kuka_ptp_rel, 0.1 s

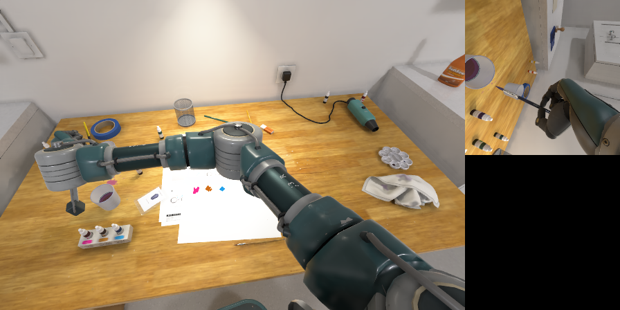R joints 74 -5 -85 82 14 -71 8, 607 240 191, 75 -33 -58, 40 92 -1, 0, tips 18 36 107, 19 53 109, 6 44 67, -10 41 60, -21 40 54. Torso joints 677. Base. Head -17 50. Camera 128 -22 614, 61 -19 -77, -29 -96 0

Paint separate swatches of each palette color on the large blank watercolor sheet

PTP_REL {A1 0.12, A2 2.95, A3 -0.21, A4 3.94, A5 -0.15, A6 -2.50, A7 1.40}
GRIP(0.1)
